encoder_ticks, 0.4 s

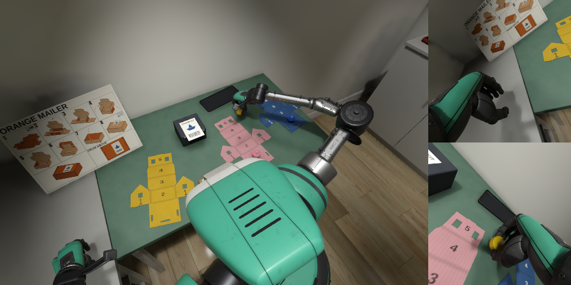R joints 45 115 -27 115 80 -49 40, 521 -486 72, 2 -12 -99, 96 -27 5, 28, tips 15 25 124, 21 68 125, 3 69 125, -13 62 122, -27 64 110. L joints 67 115 -35 135 92 -46 29, 478 328 106, 13 -2 -99, -98 14 -13, 30, tips 15 -25 124, 21 -69 125, 4 -69 125, -12 -70 122, -28 -72 109. Torso joints 86. Base. Camera 91 170 861, 40 -44 -80, -75 -66 -2
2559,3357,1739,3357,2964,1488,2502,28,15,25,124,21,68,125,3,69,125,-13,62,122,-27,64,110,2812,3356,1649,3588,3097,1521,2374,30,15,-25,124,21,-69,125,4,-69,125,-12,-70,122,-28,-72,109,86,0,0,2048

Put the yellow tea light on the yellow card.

2693,3458,1590,3467,3069,1586,2364,14,16,36,122,20,60,123,4,63,124,-13,62,122,-27,65,110,2811,3355,1650,3588,3095,1521,2376,30,15,-25,124,21,-70,125,4,-69,125,-12,-70,122,-27,-72,109,86,0,0,2048
